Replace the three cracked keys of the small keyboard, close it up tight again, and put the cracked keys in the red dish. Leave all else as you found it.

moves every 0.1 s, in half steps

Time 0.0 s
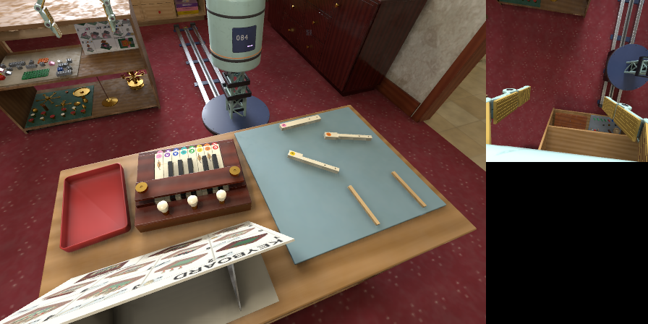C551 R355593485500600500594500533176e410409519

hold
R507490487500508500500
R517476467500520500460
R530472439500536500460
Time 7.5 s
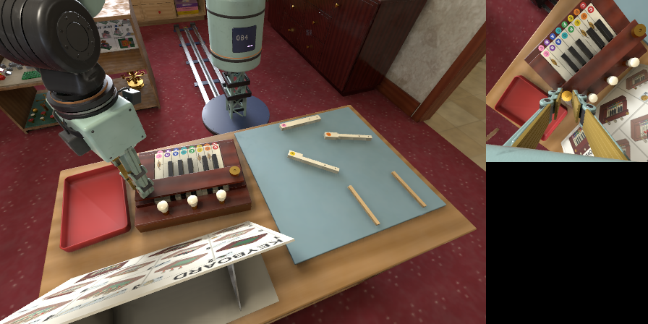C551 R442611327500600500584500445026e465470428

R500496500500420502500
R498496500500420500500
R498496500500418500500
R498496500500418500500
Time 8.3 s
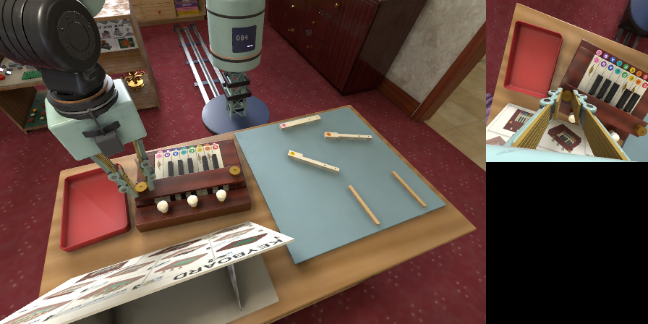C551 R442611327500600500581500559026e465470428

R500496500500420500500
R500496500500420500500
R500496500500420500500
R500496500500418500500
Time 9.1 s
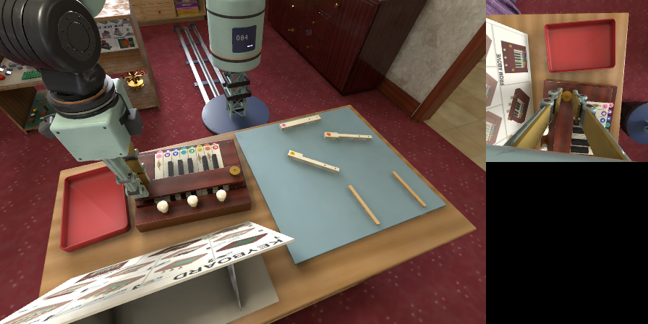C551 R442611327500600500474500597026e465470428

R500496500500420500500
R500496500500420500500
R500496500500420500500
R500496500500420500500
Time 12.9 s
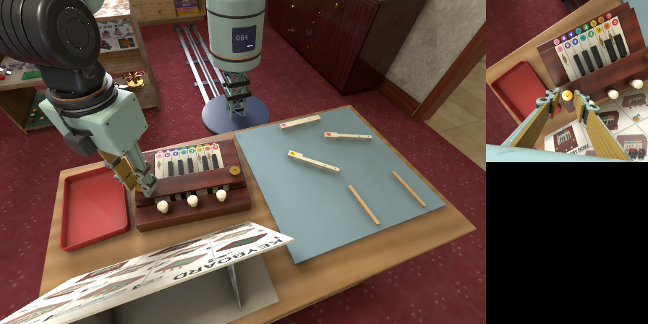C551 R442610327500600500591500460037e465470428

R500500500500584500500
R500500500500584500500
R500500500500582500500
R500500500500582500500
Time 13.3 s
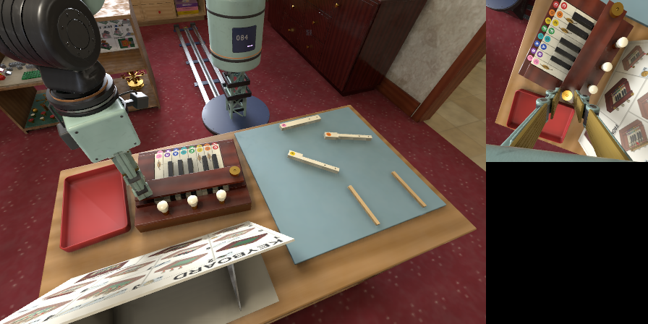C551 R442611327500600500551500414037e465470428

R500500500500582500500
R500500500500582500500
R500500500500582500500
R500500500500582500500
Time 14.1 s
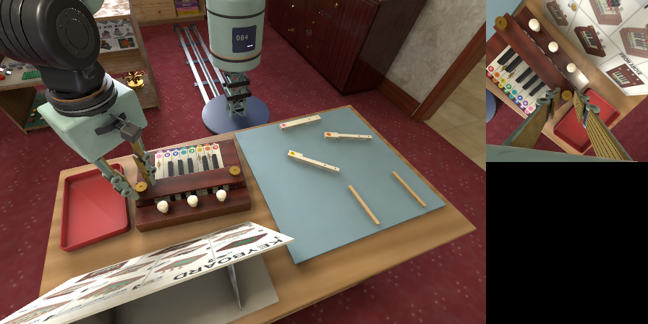C551 R442611327500600500435500424037e465470428

R500500500500584500500
R500498500500584500500
R500500500500582500500
R500500500500582500500
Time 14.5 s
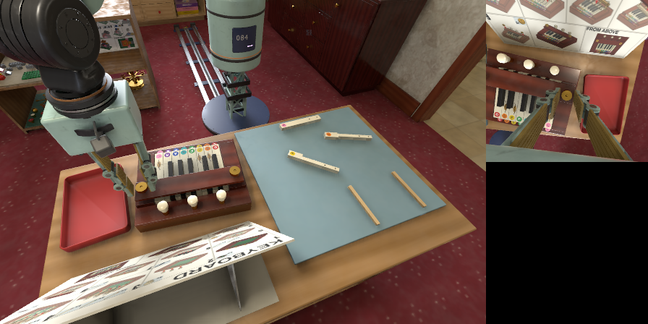C551 R442610327500600500403500476037e465470428

R500500500500570500480
R500502500500536500500
R500500500500496500500
R500500500500456500500
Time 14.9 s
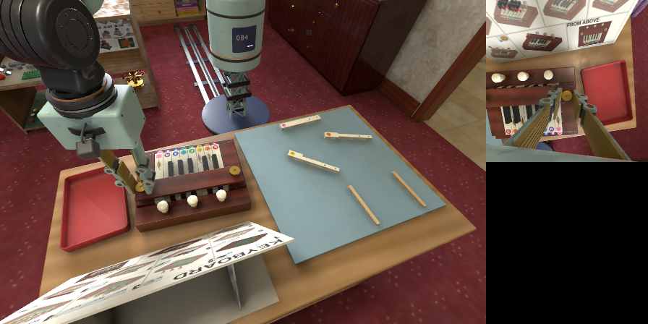C551 R442611327500600500400500492027e465470428

R500500500500430500500
R500500500500418502500
R500500500500416502500
R500500500500416500500
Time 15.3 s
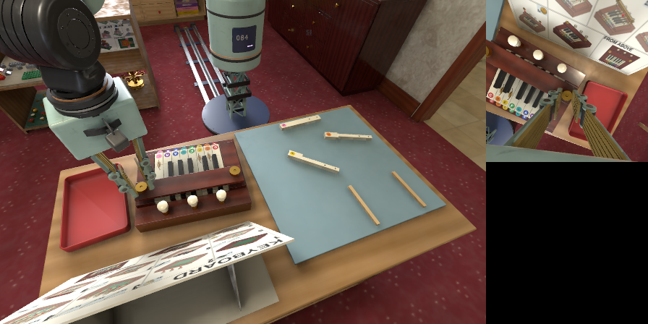C551 R442611327500600500422500437026e465470428

R500500500500416500500
R500500500500416500500
R500500500500418500500
R500500500500418500500
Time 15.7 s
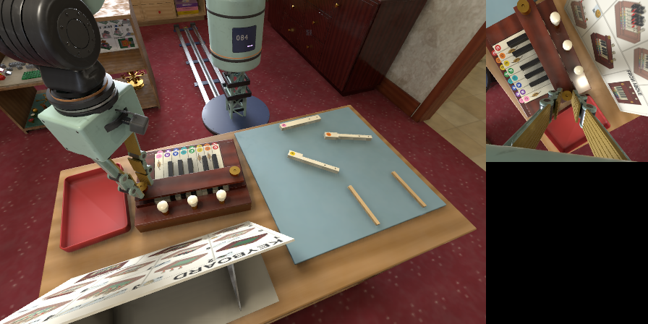C551 R442610327500600500473500404026e465470428

R500500500500418500500
R500500500500418500500
R500500500500418500500
R500500500500418500500
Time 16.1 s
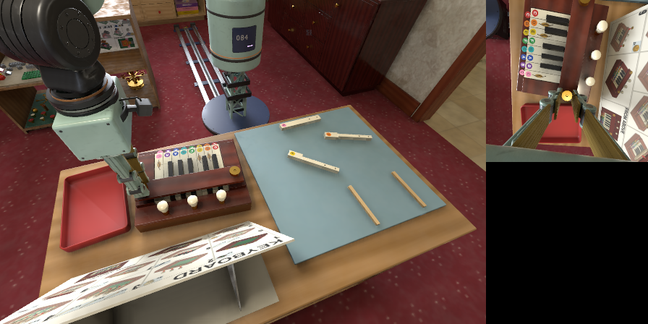C551 R442610327500600500534500406026e465470428

R500500500500418500500
R500500500500416500500
R500500500500416500500
R500500500500418500500
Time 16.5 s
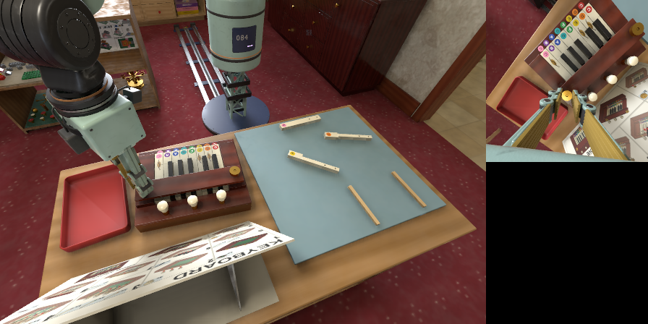C551 R442610327500600500582500443026e465470428

R500500500500418500500
R500500500500418500500
R500500500500418500500
R500500500500418500500
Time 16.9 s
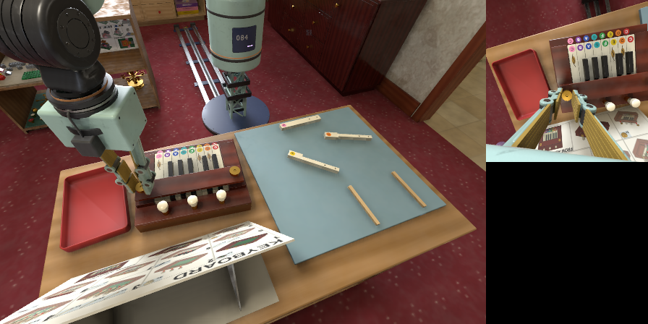C551 R442610327500600500600500501026e465470428

R500500500500418500500
R500500500500416500500
R500500500500416500500
R500500500500418500500
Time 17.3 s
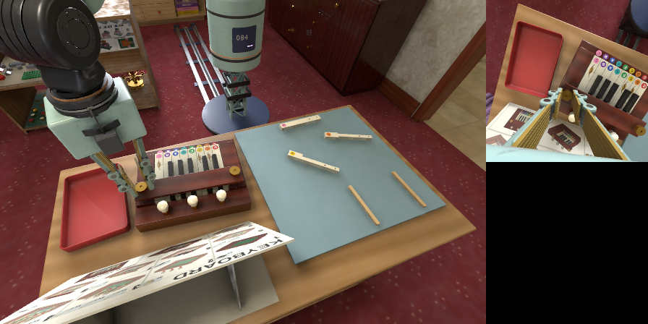C551 R442610327500600500580500559026e465470428

R500500500500418500500
R500500500500418500500
R500500500500418500500
R500500500500418500500
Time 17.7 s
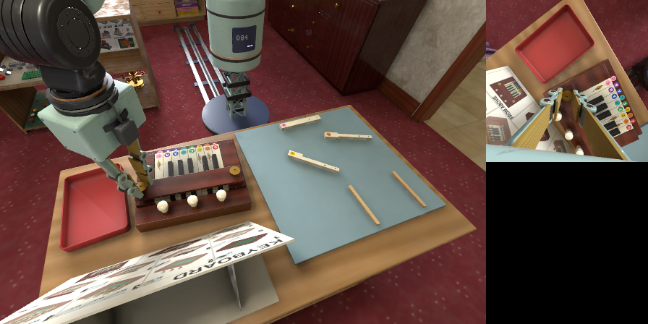C551 R442610327500600500532500595026e465470428

R500500500500416500500
R500500500500416500500
R500500500500418500500
R500500500500418500500
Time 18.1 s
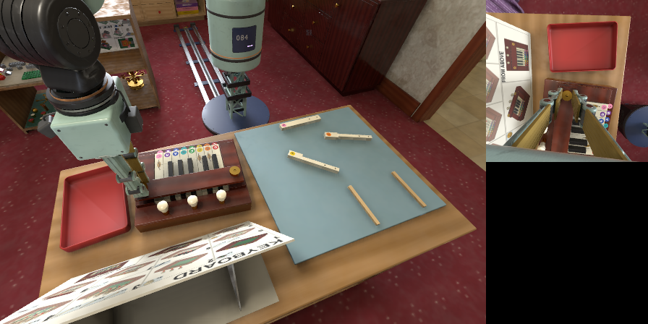C551 R442610327500600500470500596026e465469428

R500500500500418500500
R500500500500418500500
R500500500500418500500
R500500500500418500500
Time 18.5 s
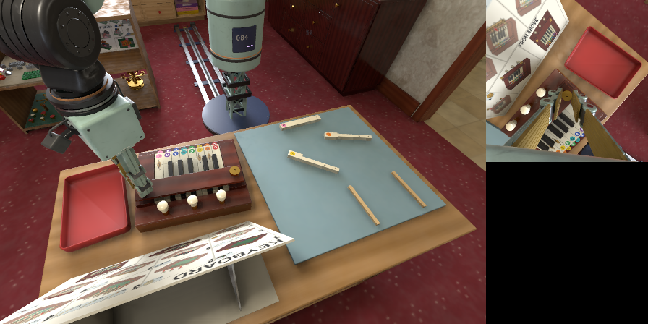C551 R442610327500600500421500561026e465469428

R500500500500432500500
R500500500500464500500
hold
hold
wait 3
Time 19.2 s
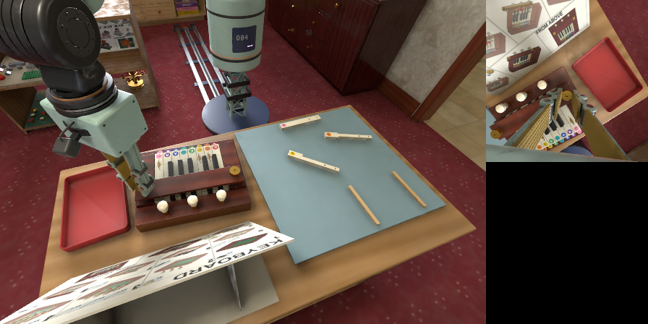C551 R442610327500600500409500541026e465469428

R500504500
hold
hold
R500500500
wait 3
R500502500500504500510
R500504500500512500500
R500504500500538500500
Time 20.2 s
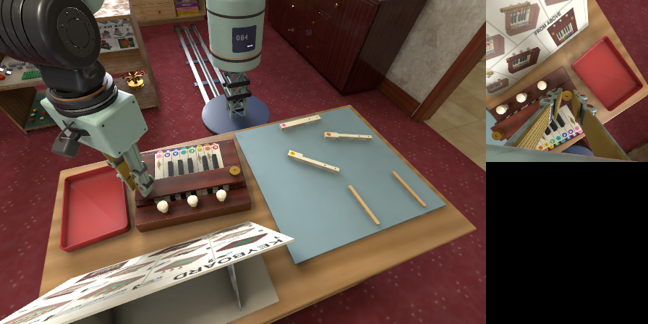C551 R442610327500600500410500544028e465470428

R500502500500566500500
R500500500500582500500
R500498500500584500500
R500500500500582500500
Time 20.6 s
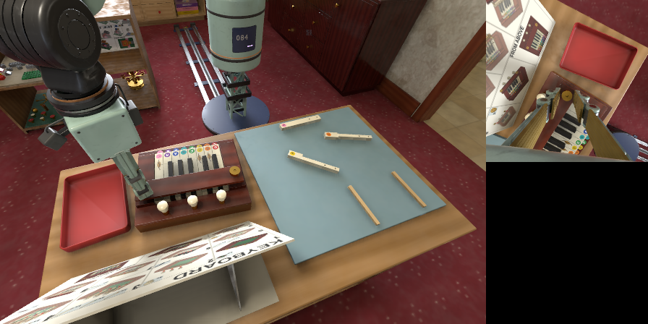C551 R442611327500600500447500585036e465470428

R500500500500582500500
R500500500500584500500
R500500500500582500500
R500500500500582500500
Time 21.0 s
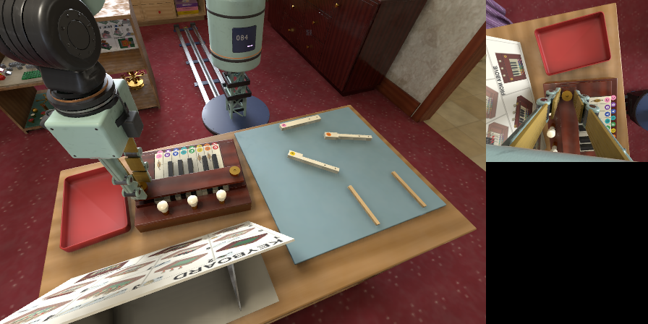C551 R442611327500600500506500600036e465470428

R500500500500582500500
R500500500500582500500
R500500500500582500500
R500500500500582500500
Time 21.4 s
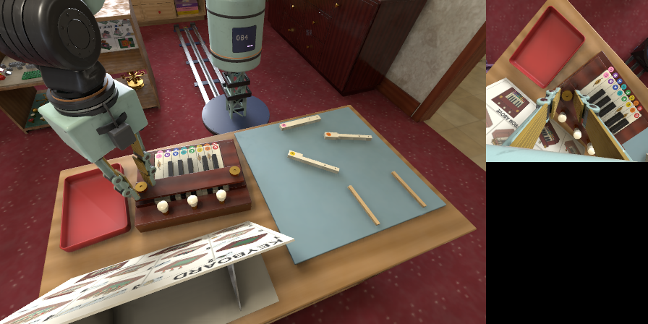C551 R442611327500600500562500578036e465470428

R500502500500582500500
R500500500500582500500
R500500500500584500500
R500500500500584500500
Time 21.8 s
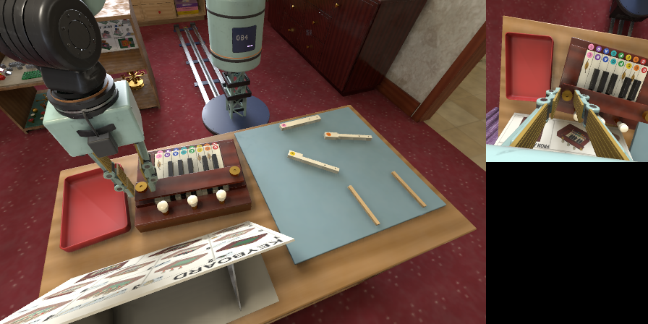C551 R442611327500600500596500527036e465470428

R500500500500582500500
R500500500500582500500
R500500500500582500500
R500500500500582500500
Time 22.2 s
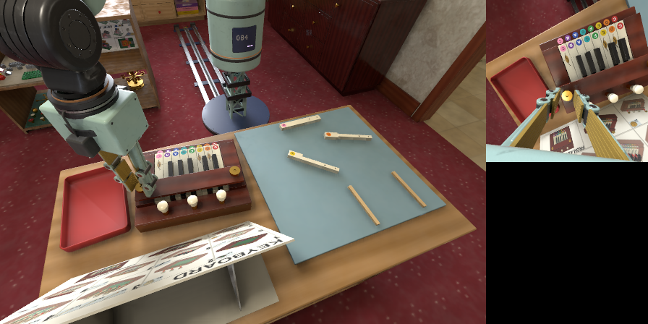C551 R442611327500600500594500466036e465470428

R500500500500582500500
R500500500500582500500
R500500500500582500500
R500500500500582500500
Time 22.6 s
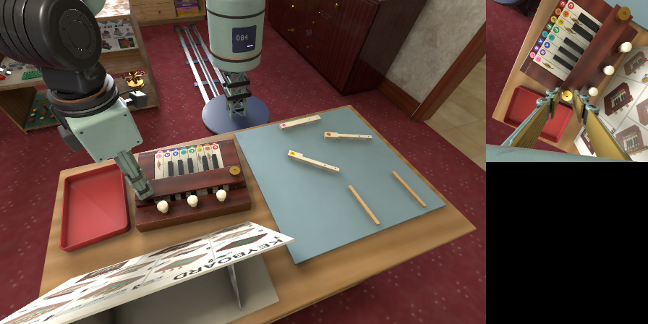C551 R442611327500600500557500418036e465470428

R500500500500582500500
R500500500498584500500
R500500500498582500500
R500500500500582500500
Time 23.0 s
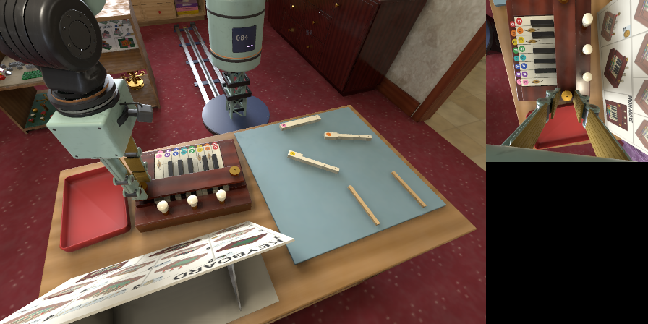C551 R442611327500600500499500400036e465469428

R500500500500582500500
R500500500500582500500
R500498500500582500500
R500500500500582500500
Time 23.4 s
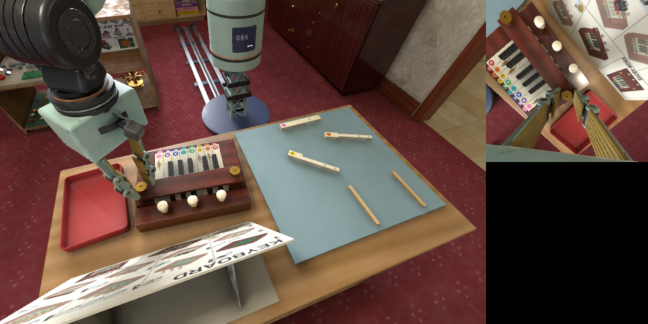C551 R442611327500600500441500419036e465470428

R500502500500582500500
R500500500500582500500
R500500500500582500500
R500500500500582500500
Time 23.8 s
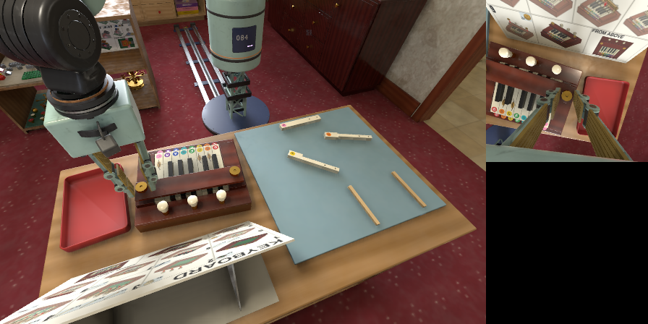C551 R442611327500600500405500468036e465470428

R500500500500572500480
R500500500500538500500
R500500500500498500500
R500500500500456500500
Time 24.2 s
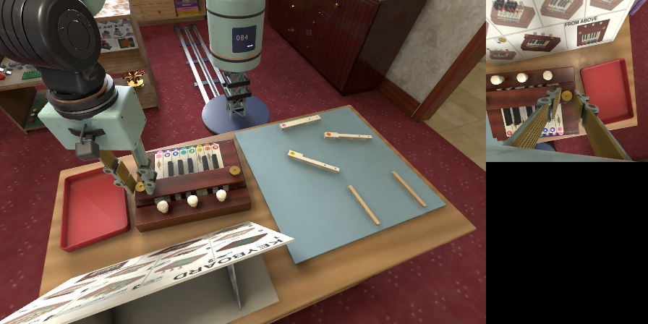C551 R442611327500600500400500497028e465470428

R500500500500428500500
R500500500500416500500
R500500500500416500500
R500500500500418500500
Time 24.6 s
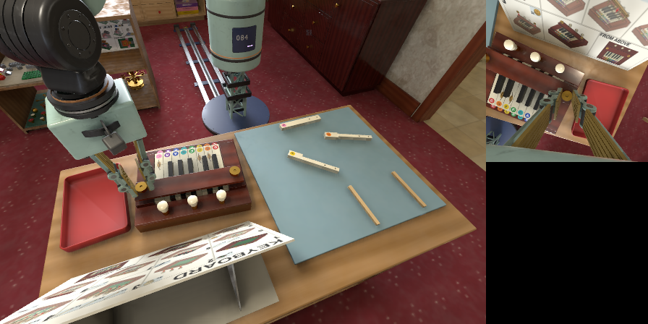C551 R442611327500600500418500443026e465470428

R500500500500418500500
R500500500500416500500
R500500500500416500500
R500500500500418500500
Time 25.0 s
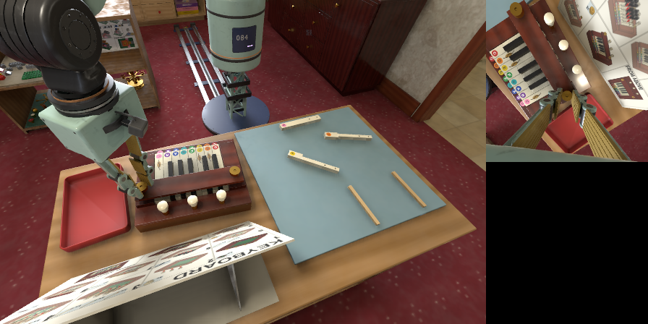C551 R442611327500600500466500406026e465470428

R500500500500418500500
R500500500500418500500
R500500500500418500500
R500500500500418500500
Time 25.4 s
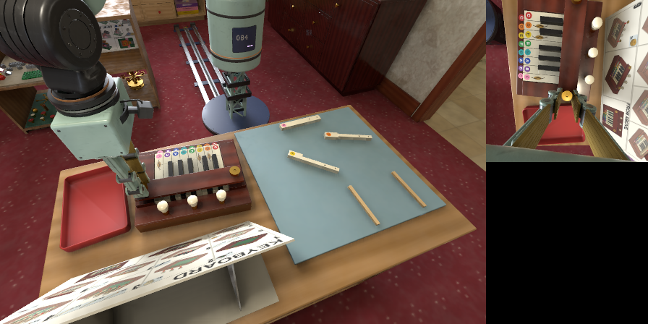C551 R442611327500600500527500404026e465469428

R500500500500418500500
R500500500500418500500
R500500500500416500500
R500500500500416500500
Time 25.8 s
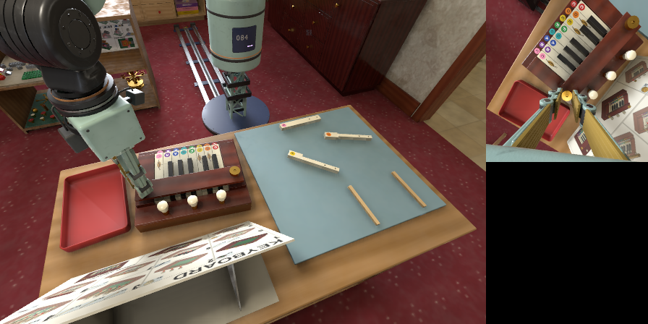C551 R442611327500600500578500437026e465469428

R500500500500418500500
R500500500500418500500
R500500500500418500500
R500500500500418500500
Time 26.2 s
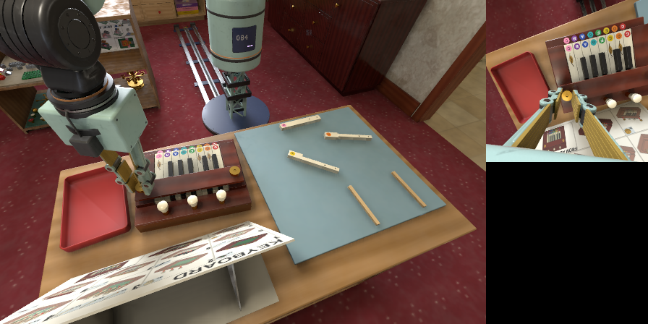C551 R442611327500600500600500494026e465469428

R500500500500418500500
R500500500500418500500
R500500500500418500500
R500500500500418500500
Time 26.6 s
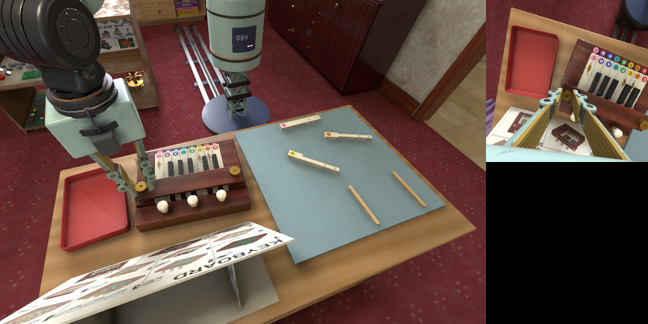C551 R442611327500600500585500552026e465470428

R500500500500416500500
R500500500500416500500
R500500500500418500500
R500500500500418500500
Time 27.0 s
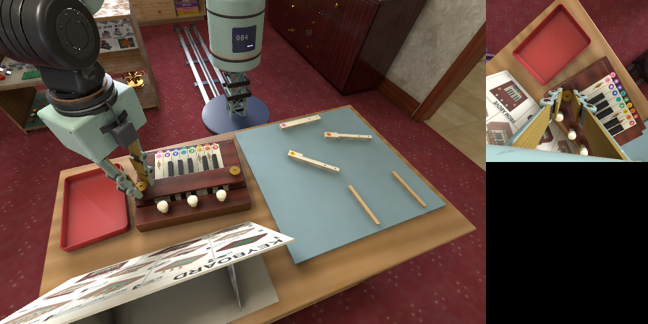C551 R442611327500600500539500592026e465470428

R500500500500418500500
R500500500500418500500
R500500500500418500500
R500500500500416500500
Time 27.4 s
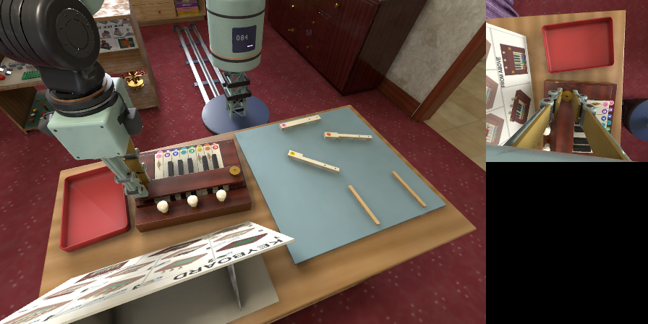C551 R442611327500600500478500598026e465470428

R500500500500416500500
R500500500500418500500
R500500500500418500500
R500500500500418500500
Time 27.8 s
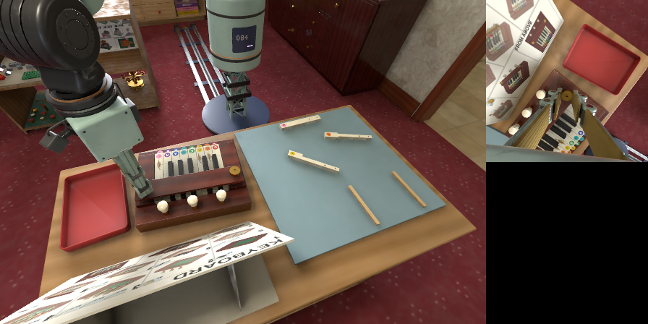C551 R442611327500600500425500567026e465470428

R500500500500432500500
R500500500500464500500
hold
hold
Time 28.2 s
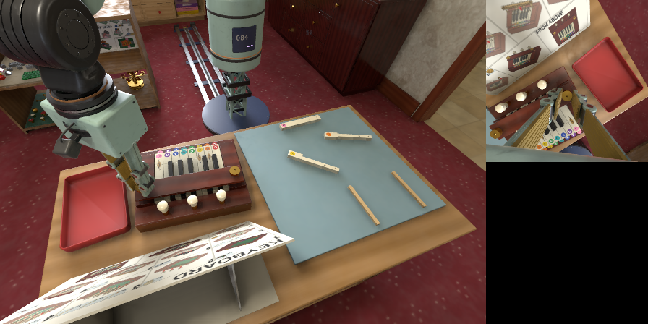C551 R442611327500600500408500540026e465470428

R500500500500504500510
R500500500500512500500
R500500500500540500500
R500500500500568500500
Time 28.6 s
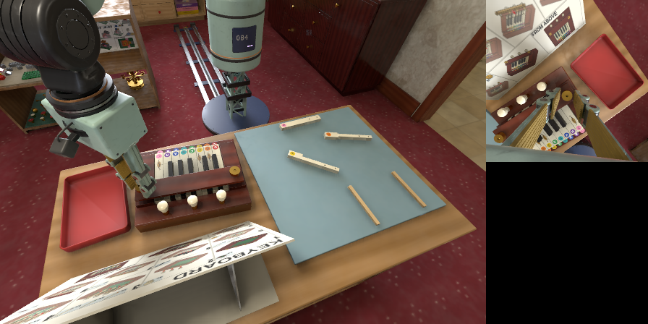C551 R442611327500600500415500552037e465470428

R500500500500582500500
R500500500500584500500
R500500500500582500500
R500500500500582500500
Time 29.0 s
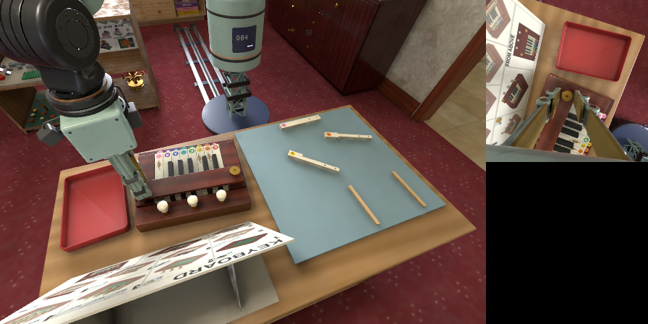C551 R442611327500600500460500592037e465470428

R500500500500582500500
R500500500500582500500
R500500500500582500500
R500500500500582500500
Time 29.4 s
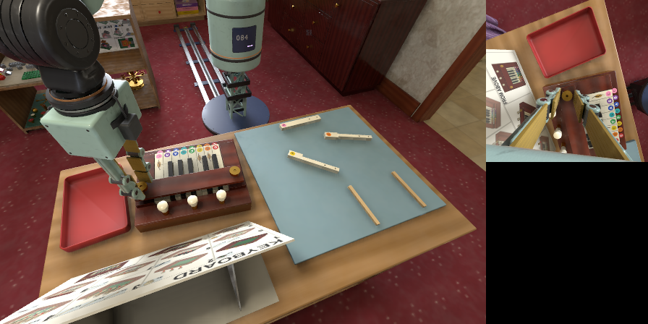C551 R442611327500600500521500598037e465470428

R500500500500582500500
R500500500500584500500
R500500500502584500500
R500500500502582500500
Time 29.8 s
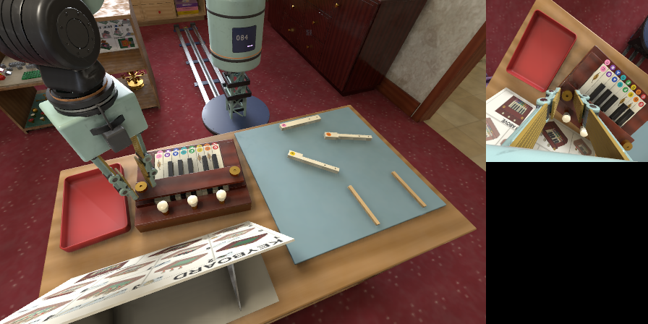C551 R442610327500600500574500567037e465470428

R500500500500582500500
R500500500500582500500
R500500500500582500500
R500502500500582500500
